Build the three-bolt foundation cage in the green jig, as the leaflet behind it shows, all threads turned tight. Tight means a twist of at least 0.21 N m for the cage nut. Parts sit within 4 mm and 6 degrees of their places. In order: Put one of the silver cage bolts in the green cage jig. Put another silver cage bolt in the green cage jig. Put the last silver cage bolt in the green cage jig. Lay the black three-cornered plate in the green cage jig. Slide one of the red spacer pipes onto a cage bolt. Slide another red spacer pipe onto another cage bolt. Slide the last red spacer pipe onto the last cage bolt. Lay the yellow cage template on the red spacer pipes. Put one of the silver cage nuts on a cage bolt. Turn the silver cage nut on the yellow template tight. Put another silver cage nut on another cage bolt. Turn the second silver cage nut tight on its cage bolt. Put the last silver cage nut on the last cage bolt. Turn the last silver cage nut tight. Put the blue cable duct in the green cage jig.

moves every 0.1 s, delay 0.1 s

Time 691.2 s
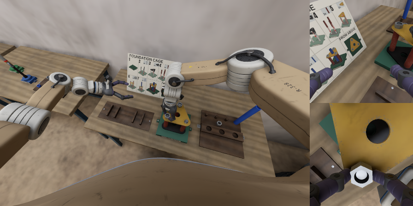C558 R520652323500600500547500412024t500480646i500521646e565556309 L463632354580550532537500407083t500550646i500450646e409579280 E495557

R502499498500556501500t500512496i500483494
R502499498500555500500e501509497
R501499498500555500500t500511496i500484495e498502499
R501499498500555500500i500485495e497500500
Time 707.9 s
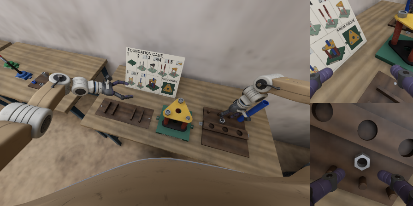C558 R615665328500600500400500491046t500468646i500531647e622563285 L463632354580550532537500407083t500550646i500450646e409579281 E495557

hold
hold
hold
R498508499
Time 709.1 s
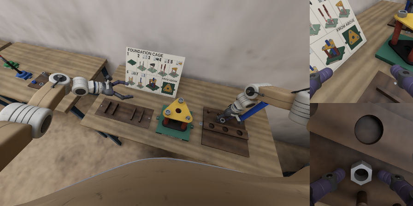C558 R615679329500600500400500491046t500468646i500531647e613572288 L463632354580550532537500407083t500550646i500450646e409579281 E495557

hold
hold
Rt500507500i500494500
Rt500503499i500496499
Rt500513496i500481495
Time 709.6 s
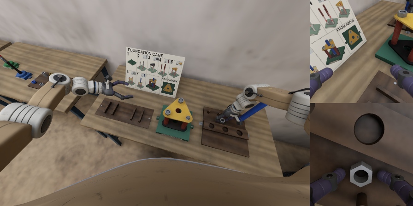C558 R615680329500600500400500491041t500472646i500529647e613572288 L463632354580550532537500407083t500550646i500450646e409579281 E495557

Rt500523492i500467487
Rt500529488i500460480
Ri500465482
Rt500527488i500464481
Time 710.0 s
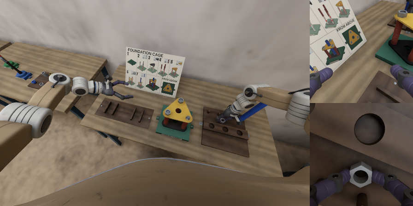C558 R615680329501600500400501491023t500479644i500519644e613572288 L463632354580550532537500407083t500550646i500450646e409579281 E495557

hold
Rt500526488
Ri500463480
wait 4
R497497498
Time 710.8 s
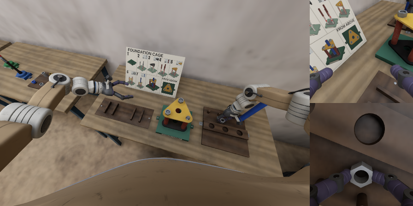C558 R615680329501600500400501491023t500480644i500520644e613572288 L463632354580550532537500407083t500550646i500450646e409579281 E495557

hold
hold
hold
R499496499 L499495497e502495503
R499489499e496495500 L499488497e503488503
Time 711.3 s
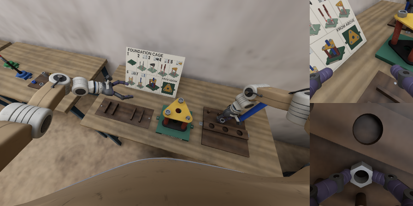C558 R614680329501600500400501491023t500480644i500520644e613572288 L463632354580550532537500407083t500550646i500450646e409579281 E495557

R499480499e497489498 L500480497e503480503
R500474497500500500500e499484497 L500474497e502477502
R499473497e499482498 L500473497e501477501
R499477498e496484500 L500478497e502476503
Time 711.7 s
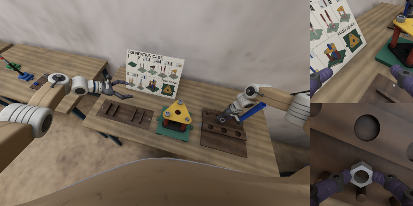C558 R614679329500600500400500491023t500480644i500520644e614574286 L463631354580550532537500407083t500550646i500450646e410580281 E495557

R499484498e492489502 L499484498e504477505
Re492496502 Le504485505
L500498497
hold
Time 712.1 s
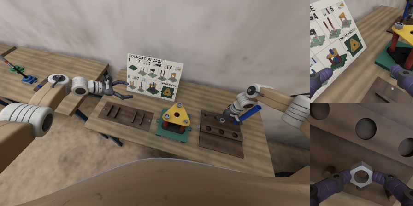C558 R614680329500600500400500491023t500480644i500520644e613576286 L463633354580550532537500407083t500550646i500450646e410579282 E495557

R499497499
hold
R496495498500496500500
R489490497500487500500
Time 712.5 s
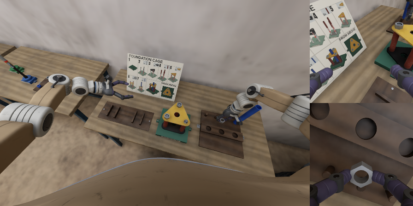C558 R614679329500600500400500491023t500480644i500520644e613575286 L463632354580550532537500407083t500550646i500450646e410579282 E495557

R482485495500477500500
R477481494500468500500
R477480494500463500500
R477480494500460500500
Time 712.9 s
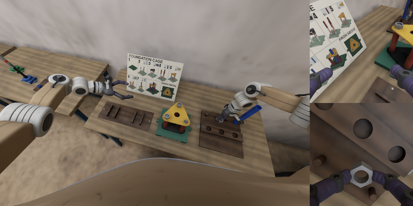C558 R607674328500600501410501456023t500480644i500520644e618572284 L463632354580550532537500407083t500550646i500450646e410579282 E495557

R476479494500458500500
R477479494500459500500
R476480493500459500500
R477480494500459500500
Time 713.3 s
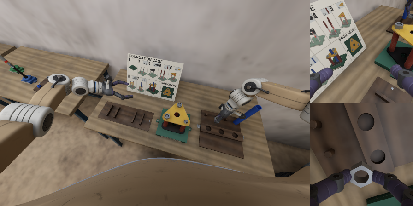C558 R597666326500600501450501413023t500480644i500520644e620567285 L463632354580550532537500407083t500550646i500450646e410579282 E495557

R477480494499460500500
R477480494499460500500
R476480495500459500500
R477480494500460500500
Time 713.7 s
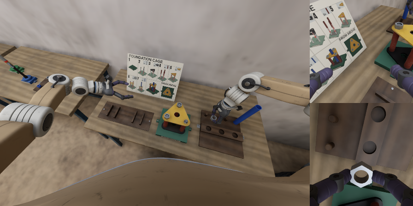C558 R588658324500600501506501400023t500480644i500520644e620563288 L463632354580550532537500407083t500550646i500450646e410579282 E495557

R477480494499460500500
R477481494499459500500e490489514
R477482495500460500500e489484516
R477483494500460500500e489482516
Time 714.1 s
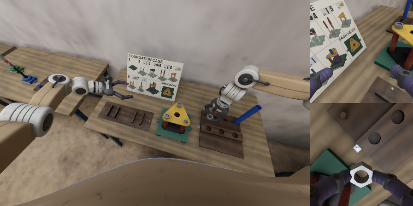C558 R579651322500600501561501421023t500480644i500520644e617558292 L463633354580550532537500407083t500550646i500450646e410579282 E495557

R477485494500460500500e485485517
R476486494499459500500e484487516
R476488494499460500500e483485516
R477491494500460500500e482487515
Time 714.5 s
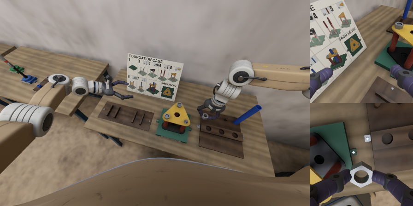C558 R571646320499600500592501461023t500480644i500520644e613554297 L463632354580550532537500407083t500550646i500450646e411579282 E495557

R476493494500459500500
R477495494500460500500
R476497494500459500500
R477499494500459500500
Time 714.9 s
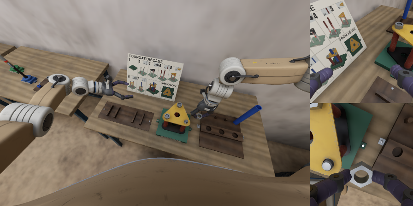C558 R561644318500600500599500517023t500480644i500520644e606550302 L463633354580550532537500407083t500550646i500450646e411579281 E495557

R477501494500460500500
R477503494500460500500
R478505495500463500500
R483507496500471500500
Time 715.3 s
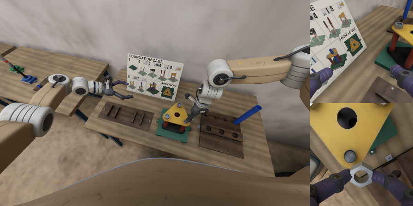C558 R551645316500600500568500573023t500480644i500520644e595550307 L463633354580550532537500407083t500550646i500450646e411579281 E495557

R490507496500482500500
R496503497500492501500
hold
hold
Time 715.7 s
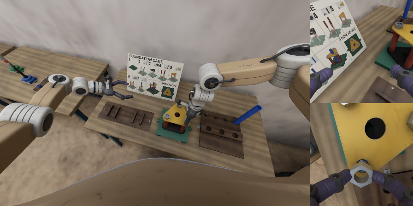C558 R547648315500600500549501587023t500480644i500520644e593551307 L463633354580550532537500407083t500550646i500450646e411579281 E495557

R500499499500500500500
hold
hold
hold
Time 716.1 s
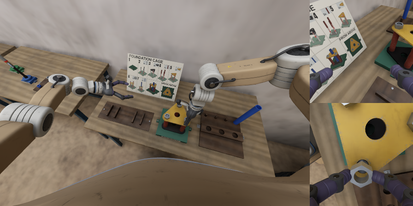C558 R547648315500600499549501587023t500480644i500520644e593551307 L463633354580550532537500407083t500550646i500450646e411579281 E495557

R501498499
R502499499
hold
hold
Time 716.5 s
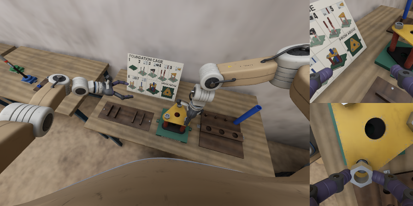C558 R547648315500600499549501587023t500480644i500520644e593551307 L463633354580550532537500407083t500550646i500450646e411579281 E495557

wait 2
R501500500
R501502501
R500503500
R500503499
R500503498
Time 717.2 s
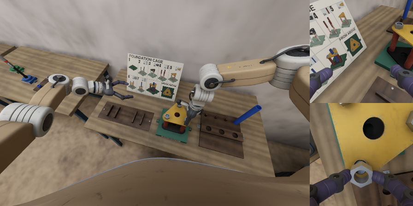C558 R547649316500600499549501587023t500480644i500520644e593552307 L463633354580550532537500407083t500550646i500450646e411579281 E495557

R500502498
R500502499
R500502499
hold
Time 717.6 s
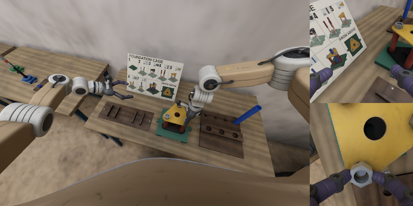C558 R547651316500600499549501587023t500480644i500519644e592553307 L463633354580550532537500407083t500550646i500450646e411579281 E495557

R501498499
hold
hold
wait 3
R500499499501508500500
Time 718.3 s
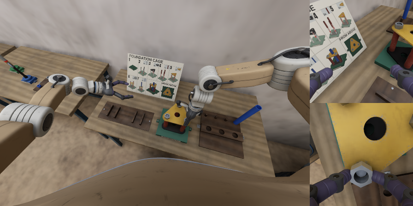C558 R547651316500600499549501587023t500480644i500519644e593553307 L463633354580550532537500407083t500550646i500450646e411579282 E495557

R500499499501518500500
R500499499500533501500
R500499499500546501500t500525489i500464481
R500499499500554500500
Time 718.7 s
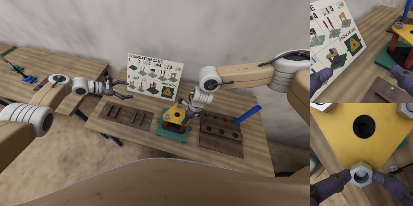C558 R547651316499600500581501558023t500480644i500519644e594555306 L463633354580550532537500407083t500550646i500450646e411579282 E495557

R499499499500556500500
R499499499500556500500
R500499499500556500500e498500501
R500499500500555500500
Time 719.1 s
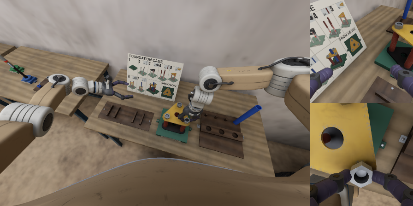C558 R547651316499600500600501493023t500480644i500520644e594558305 L463632354580550532537500407083t500550646i500450646e411579282 E495557

R500499500500556500500t500524489i500465482e497499501
R500499499500555500500e497499501
R500499499500555500500
R501499499500555500500e498499501
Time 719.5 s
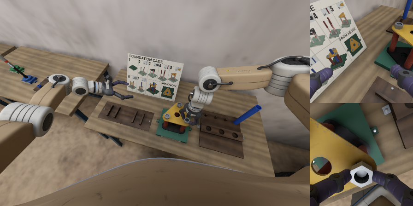C558 R547651316499600501565501424023t500480644i500520645e594558306 L463633354580550532537500407083t500550646i500450646e411579282 E495557

R501499499499556501500
R501499499499556501500e499498501
R501499499500556500500
R501499499500556500500e497500501
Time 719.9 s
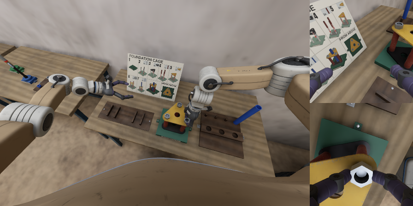C558 R547651316499600501481500402023t500480644i500520645e594558305 L463632354580550532537500407083t500550646i500450646e411579282 E495557

R501500499500555500500t500523490i500465483e498498501
R501500499500555500500
R500499498499556500500e498502500
R500499498499555501500i500466483e499499501
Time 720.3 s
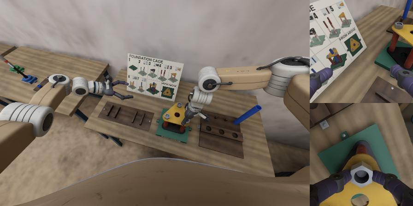C558 R547651316500600501417500444023t500480644i500520645e594559305 L463633354580550532537500407083t500550646i500450646e411579282 E495557

R500500498500555501500t500522490
R500500498500557500500i500467484e499501500
R500500498500557500500t500522491e499501500
R500500498500556501500e498498501
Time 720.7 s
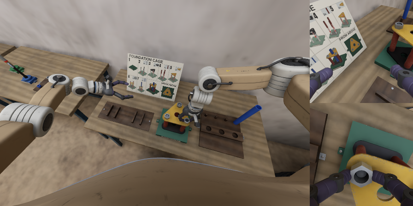C558 R547651316500600501402500521023t500480644i500520645e593559305 L463633354580550532537500407083t500550646i500450646e411579282 E495557

R500500498500555501500e499499501
R500500498499555501500
R500500498499556501500t500521491i500468485e499501500
R500500499500556501500
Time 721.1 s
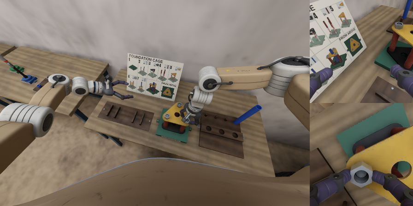C558 R547651316499600500445500584023t500480644i500520645e594558305 L463632354580550532537500407083t500550646i500450646e411579281 E495557

R499500499500554500500
R499500498500543500500e499505499
R499500499500529500500
R499500499500515500500i500469485
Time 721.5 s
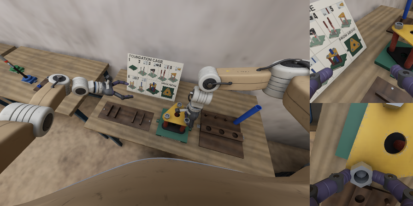C558 R547651316500600500499500600023t500480644i500520645e594560305 L463632354580550532537500407083t500550646i500450646e411579282 E495557

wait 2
R500498499500500500500
hold
R500499499
hold
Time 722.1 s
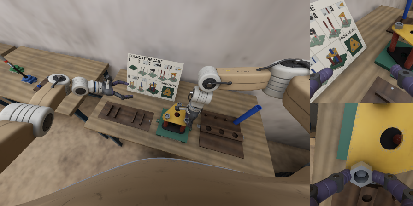C558 R547651316500600500508500600023t500480645i500520645e594560305 L463632354580550532537500407083t500550646i500450646e411579282 E495557

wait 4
R500498499500499500500t500520492i500471486
R500499498501492500500t500510497i500485495
R499500498501482500500t500499500i500500501
R499500499500465500500t500498500i500502500
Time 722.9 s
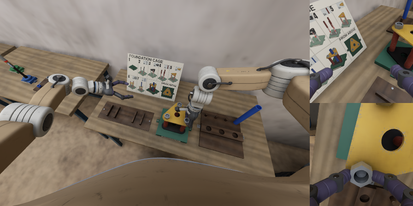C558 R547651316500600501496499600025t500479645i500520645e594560305 L463632354580550532537500407083t500550646i500450646e411579281 E495557

R499500499500451500500t500497500i500503500
R500500499500443500500t500498500e496491504
R500499498500441500500
R501498499501441500500
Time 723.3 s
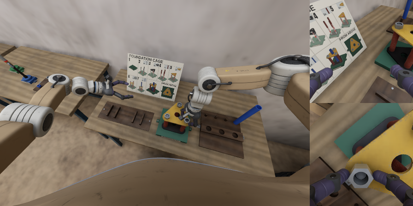C558 R547652316500600500429500571032t500475645i500524646e593556306 L463632354580550532537500407083t500550646i500450646e411579281 E495557

R500498499500441500500e496489504
R500499498500442500500t500499500i500502500
R500499499500442500500t500498501i500503501
R500498499501441500500
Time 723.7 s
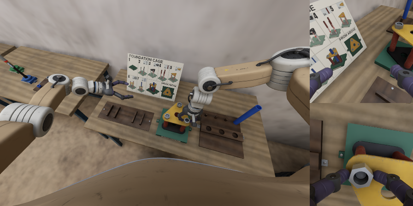C558 R547652315499600500400499494034t500474645i500525646e592553307 L463632354580550532537500407083t500550646i500450646e411579281 E495557

R500498499501442499500e491487505
R500499499500442499500t500499500
R500499498500442499500i500501500
R501499498500442500500
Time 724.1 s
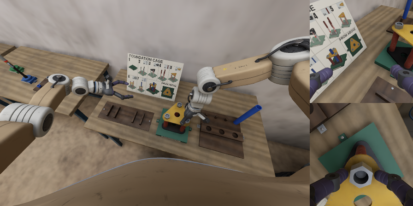C558 R547652316500600500438500422037t500473646i500526646e589548309 L463632354580550532537500407083t500550646i500450646e411579281 E495557

R501498498500442500500
R500498499500441500500e497496501
R500498499501442500500
R501499499501441500500e500500500
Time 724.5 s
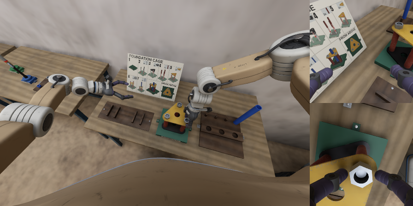C558 R547652315500600500515500401038t500472646i500527646e588546310 L463633354580550532537500407083t500550646i500450646e411579282 E495557

R501499499500441500500
R500499499500441499500e499502500
R500498499501442500500
R500499498501441500500e499502500
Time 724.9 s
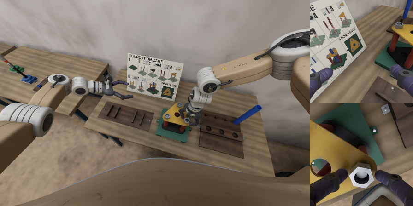C558 R547652316500600500584501446038t500472646i500527646e587545310 L463633354580550532537500407083t500550646i500450646e411579281 E495557

R501499499500442500500e499502500
R500499499500441499500e499502500
R500498499500444500500t500504500i500495500e499501500
R500499498500456500500
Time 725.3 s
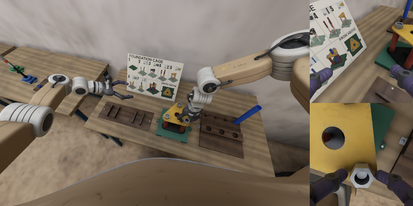C558 R547652316500600500597500525037t500473646i500526646e587546310 L463633354580550532537500407083t500550646i500450646e411579281 E495557

R501499499501472500500t500504500
R501499499501493500500t500504500i500496500
R500498499500512500500t500507498i500490497
R500499499500533500500t500516494i500476490
